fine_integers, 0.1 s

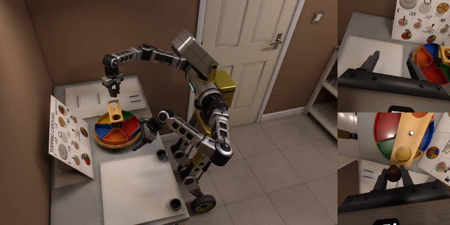R 540 -94 248, 0 0 -100, 87 50 0, 34. L 495 283 238, 72 -5 -69, -7 -100 0, 76. Base. Camera 579 1116 1188, -21 -71 -68, -97 26 3
54023,-9401,24776,-15758,-27152,-13,3431,49473,28258,23772,28647,-1083,12155,7596,0,0,0

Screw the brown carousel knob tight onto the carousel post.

54734,-4530,25703,-13646,-28288,-61,2433,49497,28249,23751,28636,-1088,12150,7596,-5,5,2
